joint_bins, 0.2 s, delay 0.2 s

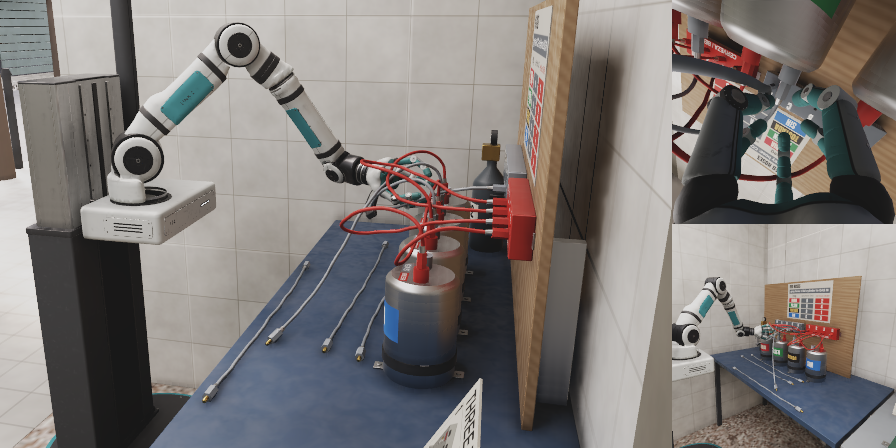R joints -30 38 108 -119 68 92, 729 154 259, 91 -41 -6, 38 76 52, 46, tips 0 -31 146, 31 -13 147, 18 25 146, -18 25 146, -29 -10 147. Torso joints 605. Base. Camera 868 -1380 635, -21 93 -29, 97 23 0

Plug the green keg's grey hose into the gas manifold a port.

114 106 142 161 110 108 74 128 128 128 128 128 128 128 128 128 128 128 128 128 128 128 128 128 128 128
